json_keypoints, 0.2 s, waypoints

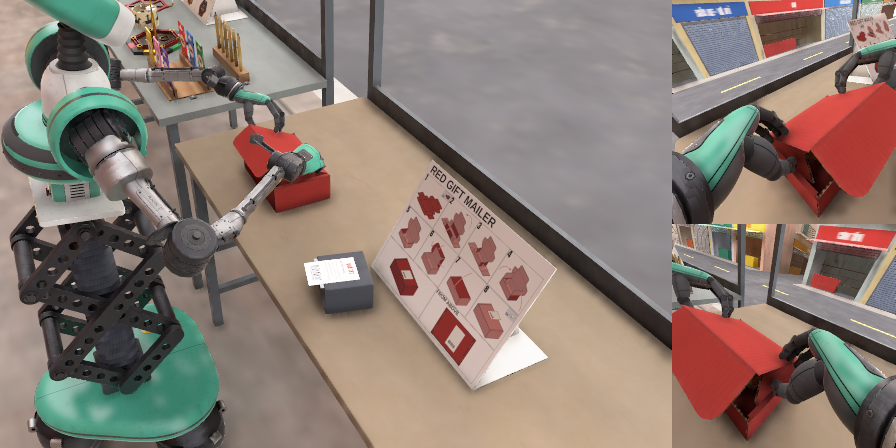R 521 -116 114, 6 54 -84, 88 38 30, 38, tips 14 23 124, 21 74 125, 4 78 125, -13 73 121, -27 74 110. L 520 109 113, 6 -54 -84, -88 37 -30, 41, tips 14 -21 124, 21 -74 125, 4 -80 125, -12 -75 122, -28 -74 109. Base. Camera -48 -1544 1111, 34 72 -61, 90 -43 0
{"right": {"points": [513.7, -180.7, 214.9, 495.7, -127.2, 105.1, 546.6, -105.4, 122.8], "thumb": [14.1, 22.7, 123.9], "index": [20.8, 73.8, 125.2], "middle": [4.2, 78.1, 125.2], "ring": [-12.7, 72.5, 121.4], "little": [-27.4, 73.9, 109.6]}, "left": {"points": [513.8, 174.0, 213.2, 493.5, 120.0, 103.6, 547.2, 97.6, 121.7], "thumb": [13.7, -21.3, 123.9], "index": [20.8, -74.1, 124.7], "middle": [4.5, -80.4, 125.0], "ring": [-12.4, -75.1, 121.9], "little": [-27.8, -74.4, 109.4]}, "base": [0.0, 0.0, 0.000]}

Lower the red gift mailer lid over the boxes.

{"right": {"points": [514.0, -180.4, 215.3, 497.7, -126.5, 105.9, 545.7, -105.9, 122.6], "thumb": [15.1, 23.8, 123.9], "index": [20.8, 73.7, 125.2], "middle": [4.0, 74.6, 124.5], "ring": [-12.7, 72.3, 121.4], "little": [-27.5, 73.7, 109.6]}, "left": {"points": [514.1, 174.0, 213.2, 500.8, 116.9, 106.1, 541.0, 100.1, 119.7], "thumb": [15.4, -24.9, 122.8], "index": [20.7, -73.8, 124.6], "middle": [4.3, -76.8, 124.5], "ring": [-12.4, -74.2, 121.8], "little": [-27.7, -74.2, 109.4]}, "base": [0.1, 0.0, 0.000]}
